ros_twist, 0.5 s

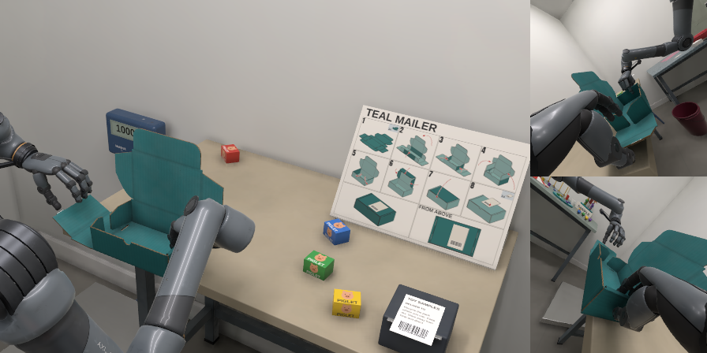R 549 -130 42, 16 30 -94, 32 89 34, 0, tips 14 40 121, 25 59 123, 6 45 63, -14 43 56. L 540 204 71, 8 -51 -86, -19 84 -51, 64, tips 17 -7 124, 27 -86 125, 6 -88 124, -16 -88 121. Base. Camera -275 -765 801, 78 41 -48, 49 -87 5

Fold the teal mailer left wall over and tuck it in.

right_twist: {linear: {x: 0.000, y: 0.000, z: 0.000}, angular: {x: 0.00, y: 0.00, z: 0.00}}
right_gripper: {position: 0.000}
right_thumb: {thumb_x: 0.000, thumb_y: 0.000, thumb_z: 0.003}
right_index: {index_x: 0.000, index_y: 0.000, index_z: 0.000}
right_middle: {middle_x: 0.000, middle_y: 0.000, middle_z: 0.000}
right_ring: {ring_x: 0.000, ring_y: 0.000, ring_z: 0.000}
left_twist: {linear: {x: 0.003, y: -0.033, z: -0.015}, angular: {x: -0.17, y: -0.04, z: 0.00}}
left_gripper: {position: 0.062}
left_thumb: {thumb_x: 0.000, thumb_y: -0.001, thumb_z: 0.000}
left_index: {index_x: -0.001, index_y: 0.001, index_z: 0.000}
left_middle: {middle_x: 0.000, middle_y: -0.003, middle_z: 0.000}
left_ring: {ring_x: 0.000, ring_y: 0.000, ring_z: 0.000}
cmd_vel: {linear: {x: 0.000, y: 0.000}, angular: {z: 0.000}}
